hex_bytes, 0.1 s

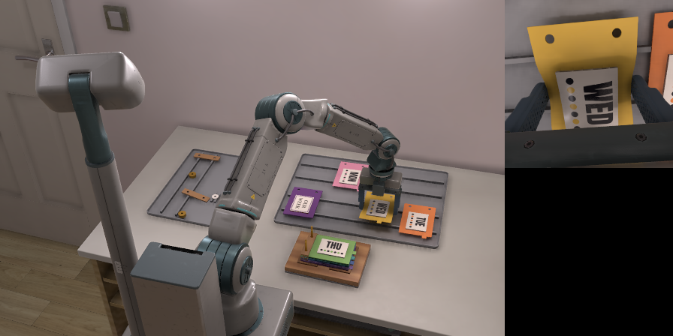R 284 1246 1467, -1 100 0, 95 1 -31, 87. Base. Camera 1285, -4 59 80, 100 6 0

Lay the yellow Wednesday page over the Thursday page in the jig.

7EB7FA7237FE8037E4366800800800
